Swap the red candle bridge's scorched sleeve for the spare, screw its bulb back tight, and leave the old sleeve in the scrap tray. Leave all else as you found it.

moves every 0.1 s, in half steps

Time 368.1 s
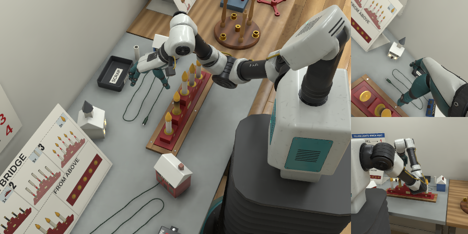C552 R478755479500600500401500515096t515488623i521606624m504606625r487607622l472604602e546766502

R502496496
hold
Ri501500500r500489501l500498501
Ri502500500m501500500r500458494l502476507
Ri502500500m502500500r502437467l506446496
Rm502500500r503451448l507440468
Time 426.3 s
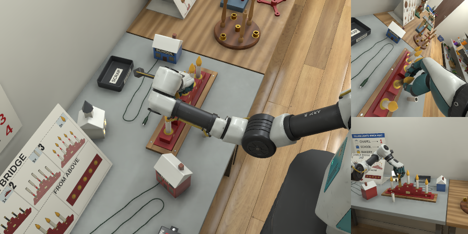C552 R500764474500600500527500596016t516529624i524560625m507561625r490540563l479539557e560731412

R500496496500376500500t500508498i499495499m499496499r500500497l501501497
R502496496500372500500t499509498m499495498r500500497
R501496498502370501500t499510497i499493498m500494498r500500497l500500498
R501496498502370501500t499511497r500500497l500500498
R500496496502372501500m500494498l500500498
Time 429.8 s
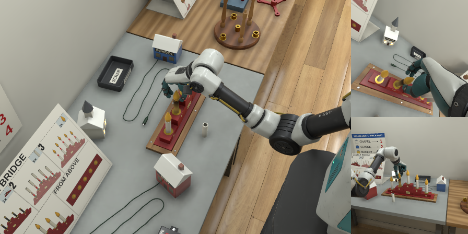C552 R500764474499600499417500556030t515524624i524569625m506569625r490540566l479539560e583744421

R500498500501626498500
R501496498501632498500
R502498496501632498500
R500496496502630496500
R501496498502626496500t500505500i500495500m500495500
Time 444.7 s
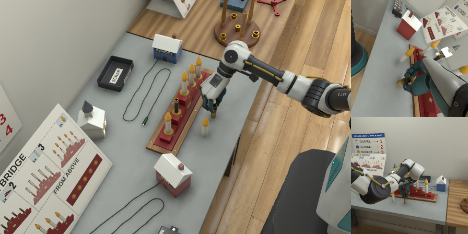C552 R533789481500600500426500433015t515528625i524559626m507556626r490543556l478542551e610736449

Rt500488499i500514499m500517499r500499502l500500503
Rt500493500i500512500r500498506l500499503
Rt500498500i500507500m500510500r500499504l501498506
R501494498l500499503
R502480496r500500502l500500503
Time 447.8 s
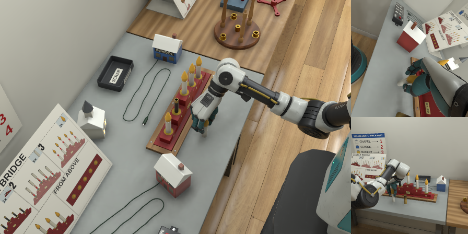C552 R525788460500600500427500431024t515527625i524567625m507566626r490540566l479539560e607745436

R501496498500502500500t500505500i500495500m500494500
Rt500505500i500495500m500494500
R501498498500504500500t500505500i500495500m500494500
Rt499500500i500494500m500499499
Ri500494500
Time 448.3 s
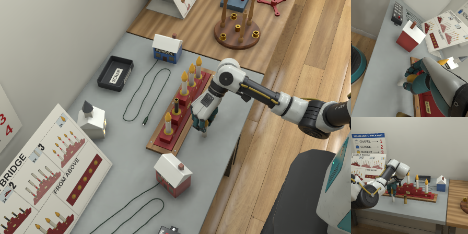C552 R525788460500600500426500433014t515531625i524559626m507560627r490540566l479539560e607745436

R501498498502502501500t500507498i499499499m499495498
Rt501515496i499498498m499492498r500500498l500500498
Rt502518495i499496498m499491497r500500497
Rt502516495i499494498r500500497l501500497
Rr500500497
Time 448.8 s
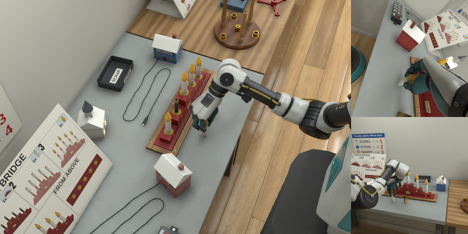C552 R525788460499600500425500434011t515533625i524559625m506559626r490540563l479539557e608745436

Rt501514496r500500497l501501497
R499484497r500500497
R500462496
R499434497r500501497l500500498
R501410498
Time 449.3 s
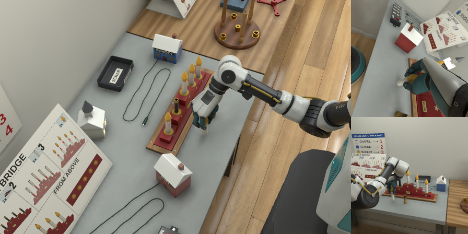C552 R525783460500600500425500434011t516533625i524559625m506559626r490540559l479540554e608744437

R501396498
R501392498i498493498m500491496r500501498l500501498
R496396498t500516495m500490496
R491396501502500501500t500518494i498492497m500489495r500501499
R480410507505500504500t500517494m500490495r500502499l500501499
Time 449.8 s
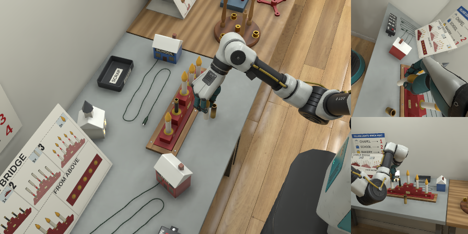C552 R525758460499600501425500434011t516533625i524559625m506558626r490542556l478541551e607739446

R468436515510500508500t500514496i499494498m499491496
R454462522512500512500
R444482524514500512500
R439494522514500512500
R440498520514500512500t500515495m500491496
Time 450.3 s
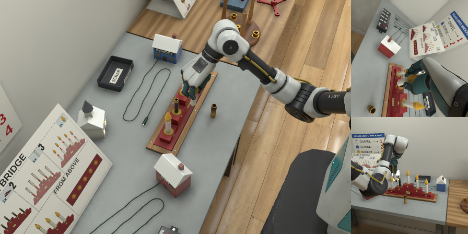C552 R513750466491599510425500434011t515532625i524559625m506558626r490543555l478542551e595737445

R445500518512500512500t501517495i499493498m500490496
R454504516511500509500t501518494m500490495
R469510511508500506500t501519494i498492497m500489495
R483512504
R496510498503500503500
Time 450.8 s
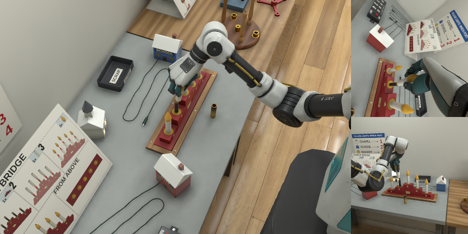C552 R503752470485597517425500433011t515533625i524558625m506558626r490543555l478542551e587736441

hold
hold
hold
hold
hold
R501498498503500503500
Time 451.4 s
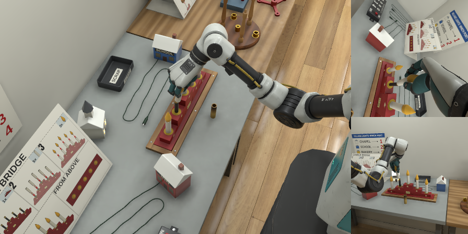C552 R503753470483597518425500433011t515532625i524558625m507558626r490543555l478542551e588737440

R503500497503500508500
R506502496503500508500
R504500495504500506500
R501500498
R498498499503500503500
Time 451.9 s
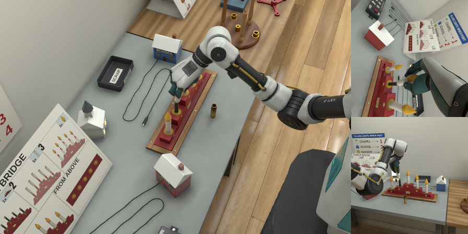C552 R503754470479596521425498433011t515532625i524558625m507558626r490543555l478542551e591738440

R497498503m499488494
R497498503
R497498503
R497498501
R495498502495500496500
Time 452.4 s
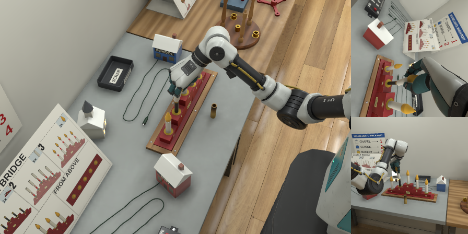C552 R502754471478595521425498433011t515532625i524558625m506558626r490543555l478542551e590738440

R493498506491500490500
R491498507486500488500
R491498507483500484500
R492498508483500484500
R492498508485498485500
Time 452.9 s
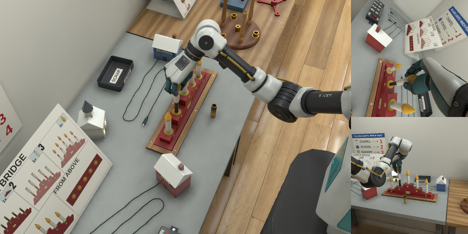C552 R501755473490599509425498434011t515532625i524558625m506558626r490543555l478542551e583733443

R494498504486498488500
R497500501489500491500
hold
R501498498
R501496498500500500500
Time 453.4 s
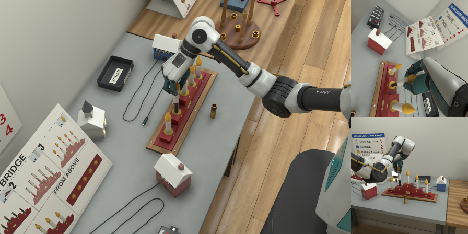C552 R500755474495600502425498433011t515532625i524558625m506558626r490543555l478542551e579729444

hold
hold
R502508496
R501522498499500497500t500519494i499493498m499488494
R502534496
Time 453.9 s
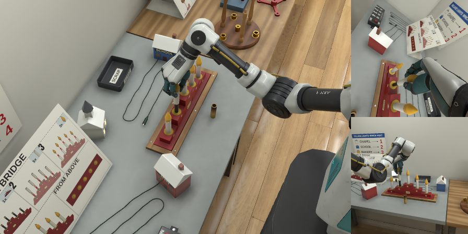C552 R500758474496600502425498433011t515532625i524558625m506558626r490543555l478542551e578729444

R499538497
R501540498
R501536498
R502526496
R502514496
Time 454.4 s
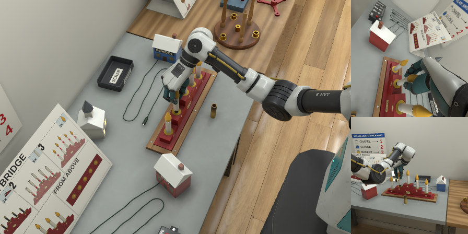C552 R500767474496600502425498433010t515533625i524558625m506558626r490543555l478542551e578730442

R502508496
R501506498
R501506498
R501506498
R502504496
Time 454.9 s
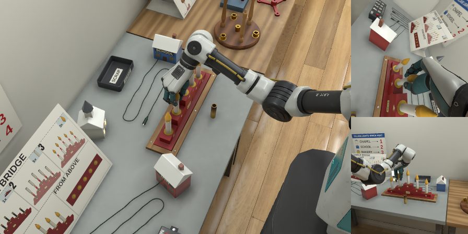C552 R500770474496600502425498433010t515533625i524558625m506558626r490543555l478542551e579731442

R502504496t499514496i499495498m500490495
Rt500505499i500498500m500497499
Rt500499500i500501500m500501500
Rt500497500i500503500m500503500
Rt500496500i500505500m500505500
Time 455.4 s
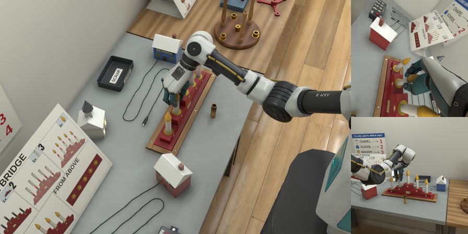C552 R500770474496600502425498433016t515529625i524560626m506561626r490543555l478542551e579731442

Rt500490499i500512500m500513499r500498504l500498504
Rt500493499i500510500m500510499l500499503
Rt500496500i499506500r500498507l501498505
Rm500501500l501499503
Rt500501500
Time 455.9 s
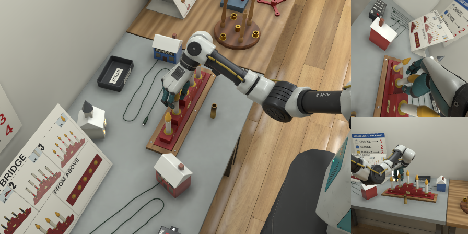C552 R500770474496600502425498433034t515522625i523571626m506571625r490540563l479539556e579731442

R501492498500492500500r500500502l500500502
R499482497501478498500m500499500r500500502
R499472497500464496500i500499500l500500502
R497466497498456495500r500500502l500500502
R499470497498460495500
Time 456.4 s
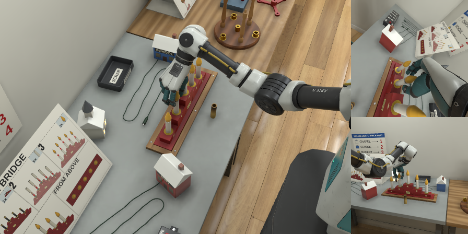C552 R500766474498600500443499418032t515523625i523570626m506570625r490540566l478539559e572725443

R500476496499470497500
R502486496501484498500
hold
R502494496500498500500
R502496496
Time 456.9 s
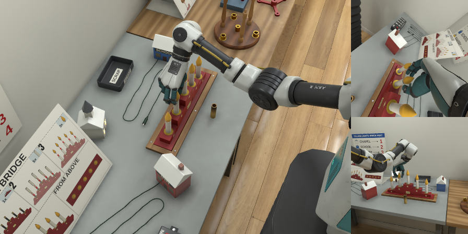C552 R500764474499600500452500412032t515523625i523570626m506570625r490540566l478539559e567719444

hold
Rt500505500i500494500m500495500
R502496496501498498500
R502494496501494498500t500505500i500494500m500495500
R502494496500496500500t500505500i500494500m500495500
Rt500500499i500494500m500495500
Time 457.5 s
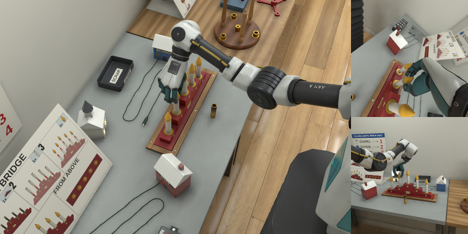C552 R500764474500600500454500411020t515528625i523563626m506564625r490540566l478539559e566718444

R502496496500502500500t500500499i500494499m500495500
Ri500498499m500495500
R502496496502502501500m500495500
R501496498502502501500t500500501m500495500
R503496499500502500500t500504499i500498499m500499499
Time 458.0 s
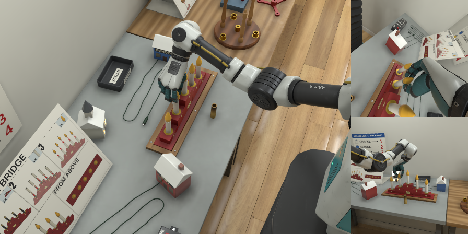C552 R499764473500600500453500412017t515526624i524559625m506558626r490540566l478539559e567719444

R503496499500508500500t501510498i499495499m500498498r500500498l501500498
R501498498500538500500m500497498r500500497
R501496498500572500500m500496498l501501497
R502496496500596500500t501510498i499493498m500494498r500500497
R502496496500612500500t501511498r500500497l500500498
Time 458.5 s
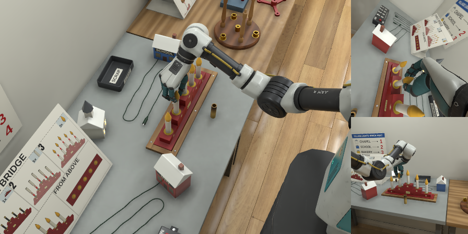C552 R499764474500600500423500436015t515529624i524559626m506558625r491540563l479540556e576729442

R499498497500622500500t501512497i499492498m500493497l500500498
R499498497502628501500r499500497l500500498
R499496497502628501500t502513497l500501498
R500496496502628501500r500501497l500501498
R502498496502628501500
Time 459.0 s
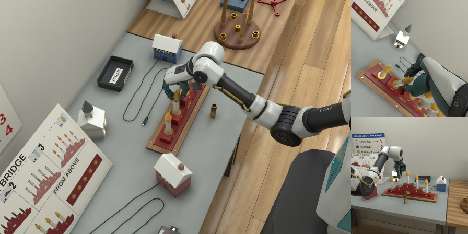C552 R499764474500600499405501532014t514528624i524558626m507558625r490541559l478541553e584743426

R502498496502630501500t503513496r500501498l500501498
R502498496501628498500
R500498496501626498500
R500496496501628498500t504513497r500501499
R498496495503628499500
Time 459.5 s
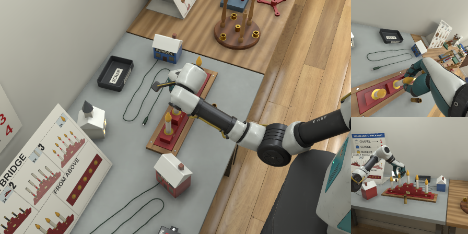C552 R500764475500600499482501598014t514528624i524558626m507558625r490542557l478542551e570739410

R498496495501624498500
R498496495501622498500
R500496496501606498500t503508498i499496498m499496498
R500496496501566498500t500502500i500499500m500499500
Rt500498500i500501500m500501500
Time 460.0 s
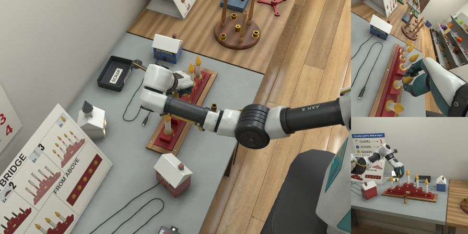C552 R500764474500600501564500577015t515528624i524559626m506558625r490542556l478542551e553723415

R502496496498506499500t500496500i500503500m501503500
Rt500493500i500509500m500509500r500500501l500500501
Rt500495500i500511499m500511499r500500503l501498503
Rt501500500i499507499r500499503l500499503
R502498496t501502500i499502500m500503500r500498507l500498505
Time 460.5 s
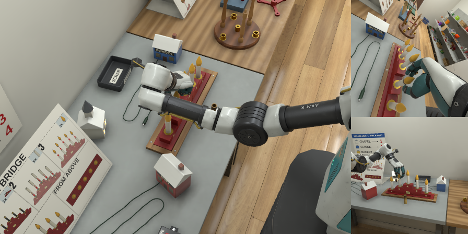C552 R500764474500600500566500575032t514522624i524569625m507570625r490542559l478540554e553722415

Rm500499500l500499503
Rt500501500l500500503
Rr500500502l501500502
Rr500500502
R502496496l500500501
Rl500500501
hold
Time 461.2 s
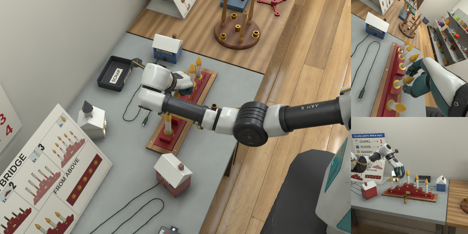C552 R500764474500600500566500575030t515524624i524569626m507569625r490540566l479539559e553722415

hold
R501496498500460500500
R501496498500420500500
R504498495502388501500
R502494496502378501500
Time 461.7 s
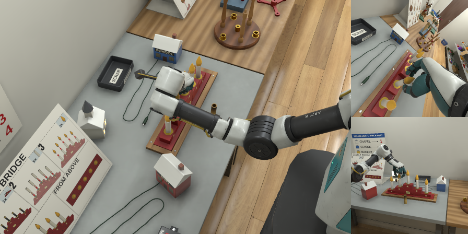C552 R500764474500600499519501598030t515524624i524569626m507569625r490540566l479539559e561732411

R502496496502374501500
R501496498502374501500
R501498498502374501500
R499496497502372501500
R500496496500374500500
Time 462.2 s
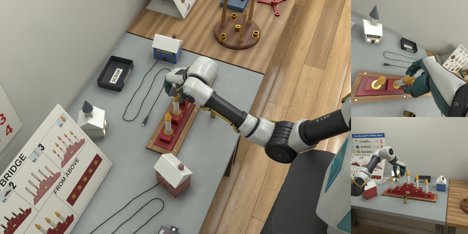C552 R500764474500600501425500566029t515524624i524569626m507569625r490540566l479539559e578744415

R500496496500372500500
R500496496498372499500
R500496496497372501500
R502496496497372501500
R502496496497372501500t500502500i500496500m500498500
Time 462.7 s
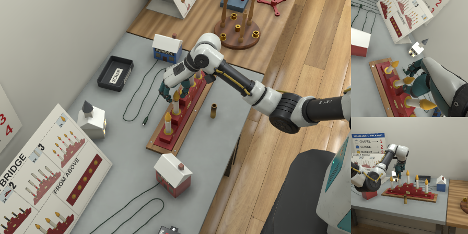C552 R500765474500600501405501468029t515524624i524569626m507569625r490540566l479539559e584738436

R502494496497380501500t500505500i500494500m500496500
R502494496496390498500t500505500i500494500m500496500
R503494497498406499500t500505500i500494499m500496500
R502494494498438499500t499500500i500494500m500496501
Rt500499500i500494500m500496500
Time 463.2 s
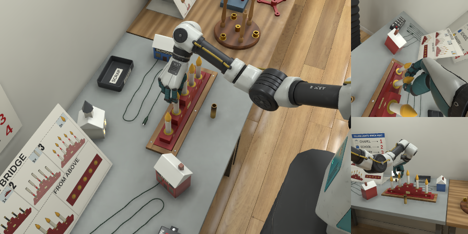C552 R500764473500600500452500412018t515528625i524560626m507563626r490540566l479539559e568720444

Ri500500499m500495500
R503494497m500494500
R503494499500502500500i500502500m500495500
R501496498500510500500t500506499i500498500m499499499
R501498498500542500500t500510497i499495499m499497497r500500498l500500499
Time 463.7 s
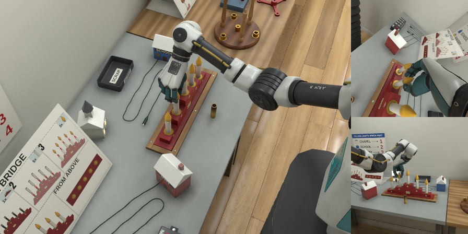C552 R500764473500600500449500414016t515528625i524560625m506559626r490540566l479539559e567720444

R501498498500574500500t501514496i499493498m499495496r500500497l501500497
R502496496500598500500t501510498i499495499m500496498
R502496496502614501500t501510498i499495499r500500497l501501497
R500496496502622501500t501511497i499494498m500495498r500500497
R500496496499626502500t501512496i499493497m500494497r500500497l500500498
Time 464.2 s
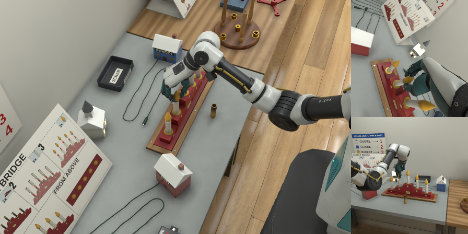C552 R500764474501600500401501483014t514530624i524559625m506559625r491540561l479540555e583737437

R499496497499628502500t502512497r500500497l500500498
R499496497502626501500i498494498l500500498
R501496498503628499500r500501497l500501498
R501496498501628498500
R501496498501630498500
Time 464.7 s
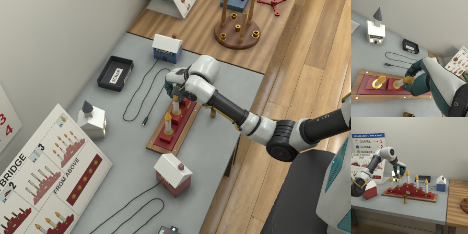C552 R500765474499600499436501577014t515530624i523559625m507559625r491541557l479541552e580744416

R501496498501628498500i499493498r499501499l500501499
R499496497502626496500
R499496497502628496500
R500496496502626496500t503513497m499494498r500501499
R502496496501622498500
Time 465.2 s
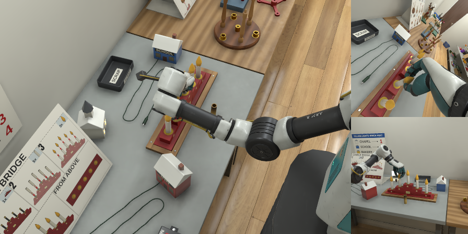C552 R500765474499600499534501594014t514530624i524559625m506559625r490542556l478542551e562733411

R502494496501602498500t502508498i499496499m500497499
R502494496501560498500t500501500i500499500m501499500r500499500
Rt500498500i500501500m501502500
Rt500496500i500503500m500504500
R502496496499502497500t500493499i500509499m500508499r500500502l500499501
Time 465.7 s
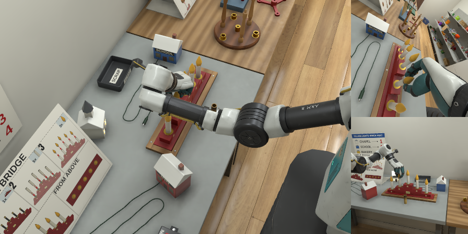C552 R500764474500600500566500576021t514526624i524562626m507563625r490541556l478542551e553723415

Rt501495500i500509500m500508500r500500504l500500503
Rt501499500i500506500m500505500r500499503l500498505
Rr500499506l500499503
Rl501498504
R501496498500496500500t500501500r500500504
